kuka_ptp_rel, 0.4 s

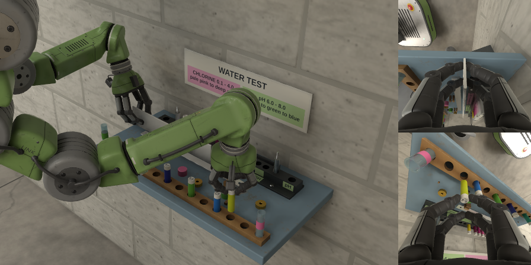R joints 35 -21 58 73 155 127 -20, 458 -355 92, 29 21 -93, -58 81 0, 10, tips 19 -13 146, 18 13 147, -18 7 143, -18 -5 144. L joints -2 18 21 57 163 117 -35, 576 86 25, 0 -37 -93, 100 0 0, 0, tips 18 6 146, 18 -8 146, -18 -7 146, -18 6 146. Torso joints 792. Base. Camera -230 -861 770, 63 56 -54, 66 -75 1

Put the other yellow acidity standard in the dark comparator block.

R: PTP_REL {A1 -10.72, A2 11.61, A3 -4.32, A4 -7.74, A5 0.71, A6 -2.66, A7 5.64}
R: GRIP(0.0)
L: PTP_REL {A1 0.01, A2 -0.06, A3 0.05, A4 0.05, A5 -0.01, A6 0.03, A7 -0.02}
